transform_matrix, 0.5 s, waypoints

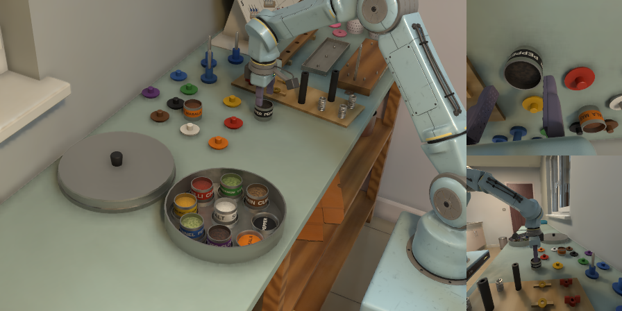R 600 -197 66, 0 0 -100, 0 100 0, 57. Camera 77 1107 920, 33 -73 -59, -89 -44 5
matrix: -1.000 0.003 -0.002 0.600 0.003 1.000 -0.003 -0.197 0.002 -0.003 -1.000 0.066; gripper: 0.057

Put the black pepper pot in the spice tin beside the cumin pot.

matrix: -1.000 0.003 -0.002 0.598 0.003 1.000 -0.003 -0.200 0.002 -0.003 -1.000 0.037; gripper: 0.041
